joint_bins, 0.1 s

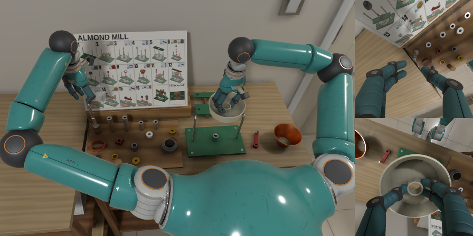R joints 131 52 -68 108 113 -99 -21, 412 -40 212, 1 0 -100, -34 94 -1, 24, tips 0 -20 145, 12 22 146, -12 21 146. L joints 104 102 -53 94 -77 104 -109, 478 458 222, 9 3 -100, -64 -76 -8, 29, tips 0 24 145, 12 -23 147, -12 -23 147. Torso joints 369. Base. Camera -191 206 890, 63 -8 -77, -9 -100 2

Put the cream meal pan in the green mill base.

123 125 123 133 121 136 132 19 128 128 128 128 128 128 128 128 128 128 128 128 128 128 128 128 60 128 128 128 128 128 128 128 128 128 128 128 128 128
